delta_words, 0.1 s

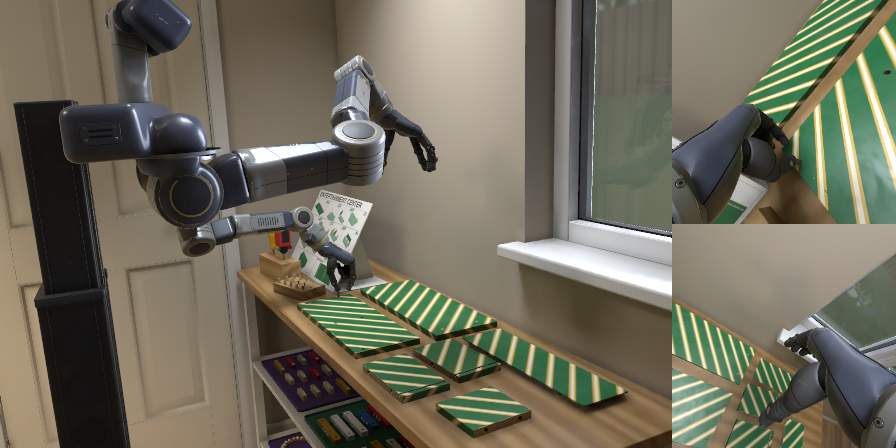R 145 150 1351, 0 100 0, 94 0 34, 96, tips 15 -12 123, 21 106 124, 4 106 125, -13 107 122, -28 104 102. L -11 523 1672, 0 100 0, -100 0 -6, 7, tips 15 -31 124, 15 -63 125, 7 -44 74, -10 -40 66, -22 -39 60. Base. Camera 1330, -1 20 98, 100 6 0

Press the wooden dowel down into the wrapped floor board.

R right 1 down 1 away 1 L down 12 near 1 tipaway 0 open 1t500500501i500500500m500500500r500500500l500500500 B500500500
